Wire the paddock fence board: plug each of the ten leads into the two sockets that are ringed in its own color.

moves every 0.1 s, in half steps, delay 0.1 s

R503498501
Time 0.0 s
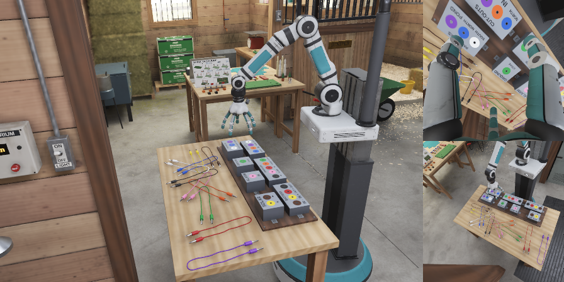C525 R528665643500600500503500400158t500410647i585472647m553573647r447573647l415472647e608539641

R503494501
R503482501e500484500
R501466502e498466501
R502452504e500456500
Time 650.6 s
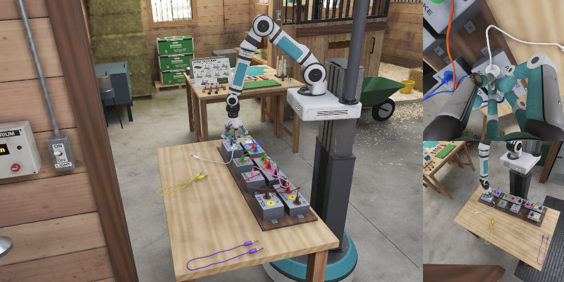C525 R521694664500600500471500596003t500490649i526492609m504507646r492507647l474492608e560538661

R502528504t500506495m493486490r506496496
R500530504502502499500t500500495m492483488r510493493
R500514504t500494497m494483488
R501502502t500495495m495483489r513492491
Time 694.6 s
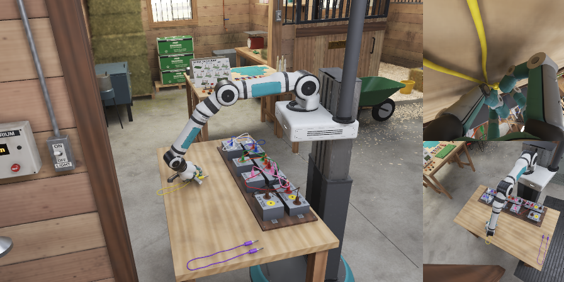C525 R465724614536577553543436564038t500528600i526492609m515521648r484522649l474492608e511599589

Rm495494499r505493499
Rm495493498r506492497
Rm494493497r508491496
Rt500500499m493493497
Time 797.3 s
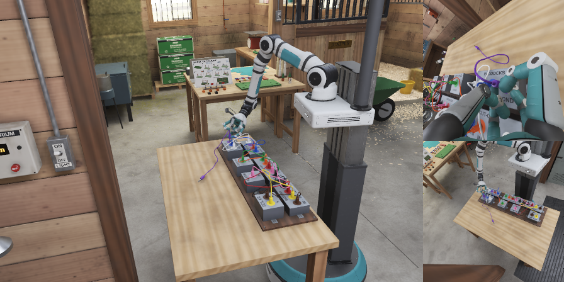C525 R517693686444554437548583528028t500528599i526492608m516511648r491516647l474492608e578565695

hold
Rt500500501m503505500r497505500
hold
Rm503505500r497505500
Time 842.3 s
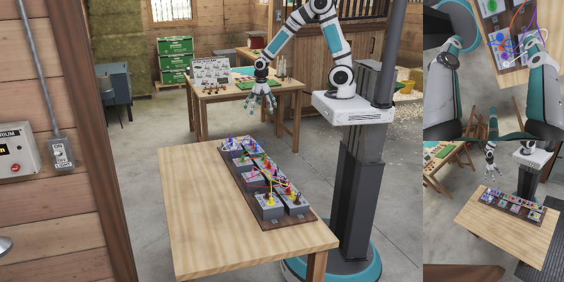C525 R562650676500600500448500585158t500410647i585473647m553572646r447573647l414472647e627514648

done
